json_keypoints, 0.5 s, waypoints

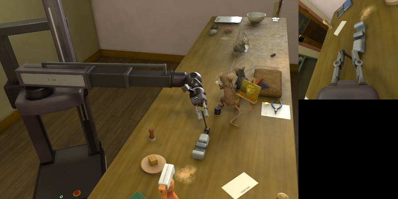R 581 731 84, 93 -13 -36, -32 -76 -57, 16. Camera 1404 389 735, -84 13 -53, 20 98 -8
{"arm": {"points": [470.0, 745.7, 126.9, 586.8, 744.1, 94.2, 575.4, 717.2, 74.1]}}

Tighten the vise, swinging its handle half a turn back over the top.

{"arm": {"points": [461.3, 708.4, 115.4, 572.8, 700.9, 68.1, 554.3, 690.7, 39.6]}}
